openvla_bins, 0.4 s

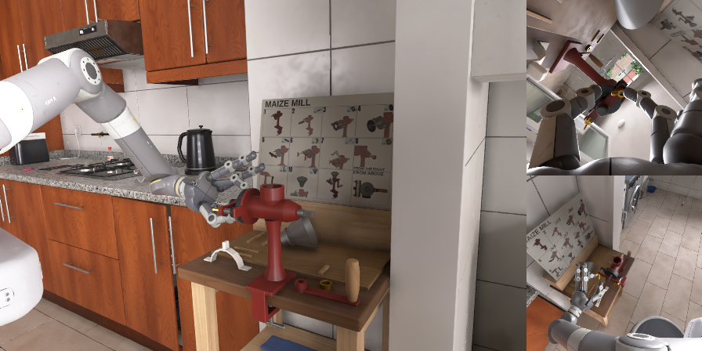R -59 71 947, 83 20 -52, 41 -85 34, 38, tips 0 -34 176, 30 125 157, 0 27 177, -30 125 157. Base. Camera 389, -4 -98 -18

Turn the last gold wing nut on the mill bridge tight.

113 133 105 128 128 128 78 128 128 128 128 128 128 128 130 128 128 128 128 128 128 128
